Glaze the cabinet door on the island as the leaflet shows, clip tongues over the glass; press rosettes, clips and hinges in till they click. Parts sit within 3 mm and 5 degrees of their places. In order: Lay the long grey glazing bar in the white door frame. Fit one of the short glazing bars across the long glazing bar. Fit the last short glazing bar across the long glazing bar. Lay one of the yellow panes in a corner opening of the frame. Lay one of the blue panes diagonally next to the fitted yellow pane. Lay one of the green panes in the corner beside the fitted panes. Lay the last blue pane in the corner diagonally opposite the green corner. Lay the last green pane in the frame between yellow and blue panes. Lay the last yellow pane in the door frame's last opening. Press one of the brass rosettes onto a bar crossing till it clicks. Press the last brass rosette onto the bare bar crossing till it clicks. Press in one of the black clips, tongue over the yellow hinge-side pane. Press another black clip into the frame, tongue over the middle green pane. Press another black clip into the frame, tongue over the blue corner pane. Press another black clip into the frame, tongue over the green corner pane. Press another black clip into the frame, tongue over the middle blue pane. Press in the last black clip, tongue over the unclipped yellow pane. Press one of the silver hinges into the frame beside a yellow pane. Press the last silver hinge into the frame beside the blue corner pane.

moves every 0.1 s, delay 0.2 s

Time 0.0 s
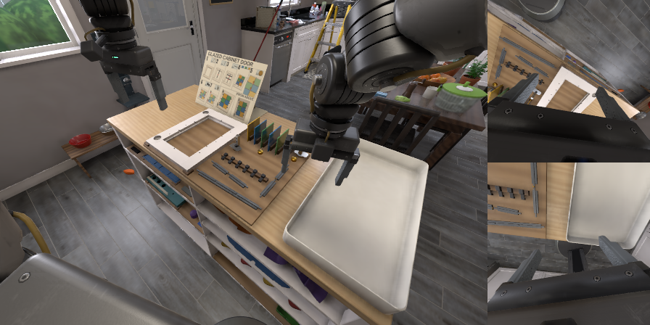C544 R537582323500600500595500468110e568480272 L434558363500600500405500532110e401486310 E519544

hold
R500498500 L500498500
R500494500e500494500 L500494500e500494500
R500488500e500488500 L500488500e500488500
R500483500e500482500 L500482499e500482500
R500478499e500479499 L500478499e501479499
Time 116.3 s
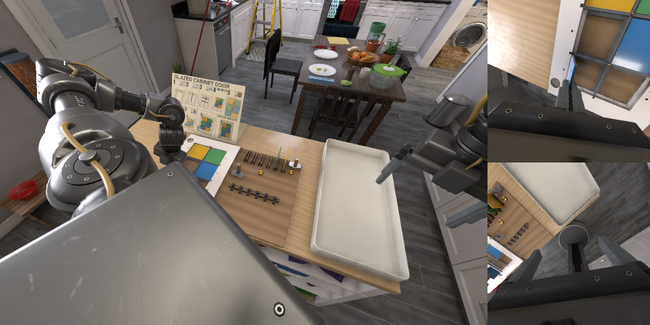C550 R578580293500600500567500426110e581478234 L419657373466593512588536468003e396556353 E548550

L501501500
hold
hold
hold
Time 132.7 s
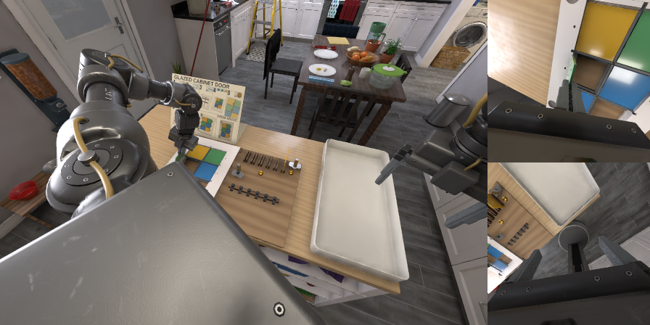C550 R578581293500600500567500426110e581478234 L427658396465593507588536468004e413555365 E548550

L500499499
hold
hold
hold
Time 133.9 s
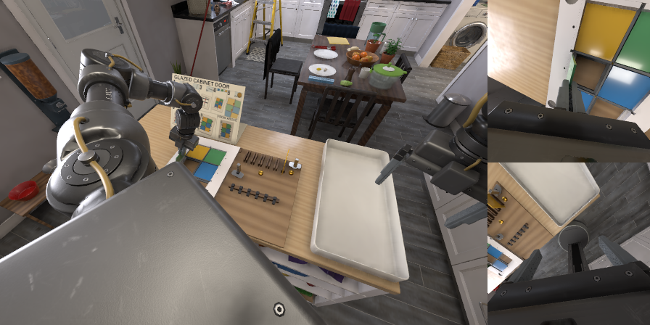C550 R578581293500600500567500426110e581478234 L427658396465593507588536468004e413556365 E548550

L500504500
L500503501
L501502502
L501501500502501499500
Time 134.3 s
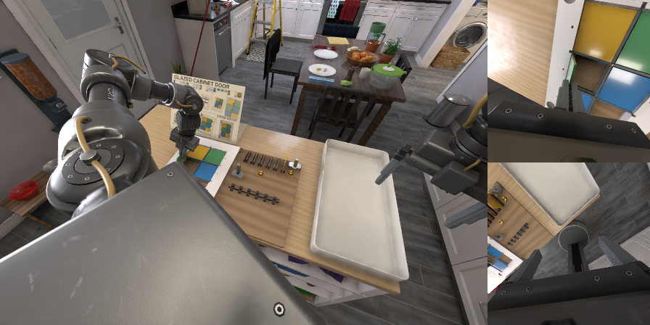C550 R578581293500600500567500426110e581478234 L427660397465593507588536468004e414556366 E548550

L500501498504502499500
L499501497504502499500
L498502497502501499500
L499502497
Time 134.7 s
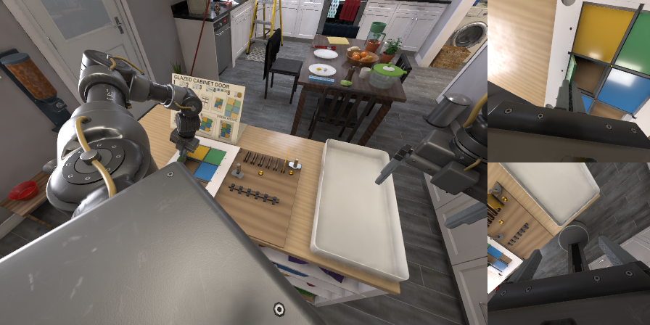C550 R578581293500600500567500426110e581478234 L427661396466593512587536468003e412556365 E548550

L500501499
hold
hold
hold
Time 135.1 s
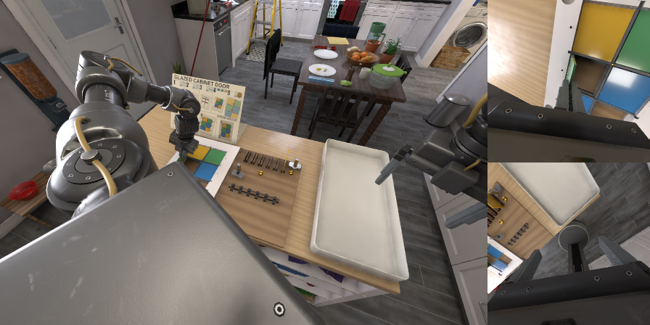C550 R578581293500600500567500426110e581478234 L427662396466593512588536468003e412556364 E548550

L500500500500500500537
hold
hold
hold
hold
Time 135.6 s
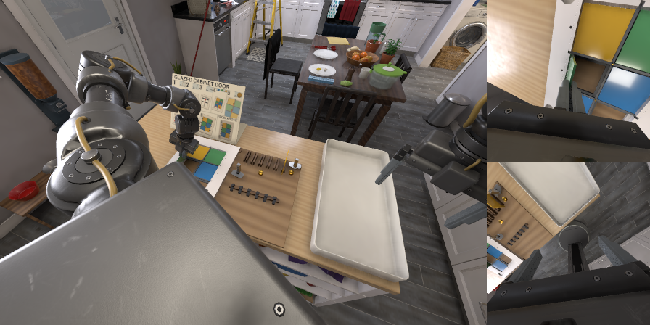C550 R578581293500600500567500426110e581478234 L427662396466593512587536467013e412556365 E548550

L500500499
L503501498
L508505497500500499500
L513510497500500497500
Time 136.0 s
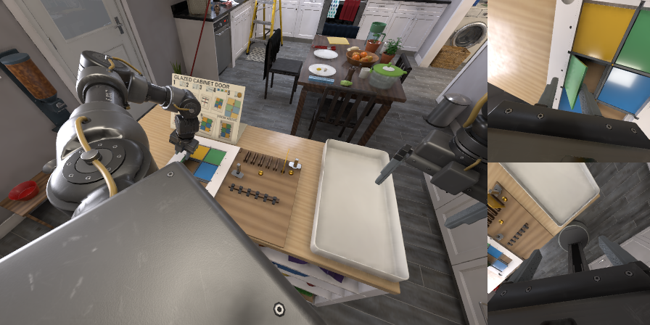C550 R578581293500600500567500426110e581478234 L428662396466593512588536468041e412556365 E548550

L514515496499500497500
L513518495499500497500
L512520495499500496500
L509520496499500496500
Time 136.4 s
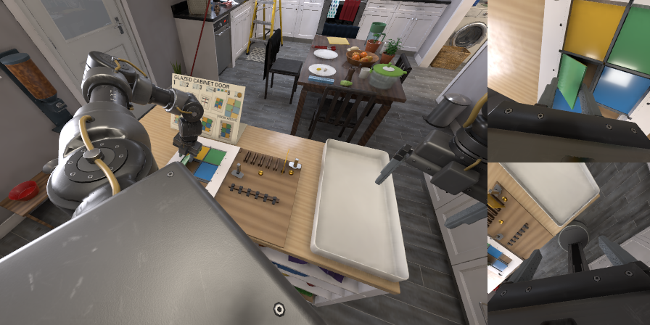C550 R578581293500600500567500426110e581478234 L432667394469594511589533467041e416558367 E548550

L506517497499500497500
L504512498499500498500
L503506499
L503501499
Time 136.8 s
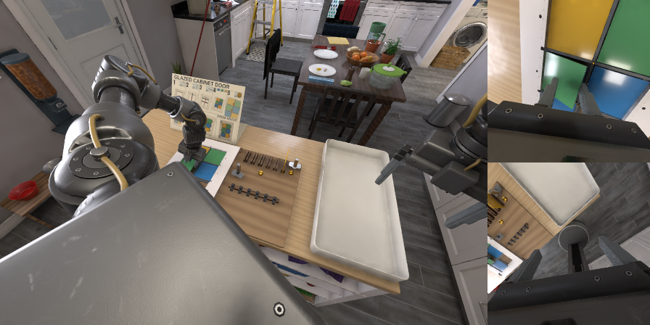C550 R578581293500600500567500426110e581478234 L436675393474596510590528467041e419561368 E548550

L504499498
L504499498
hold
hold
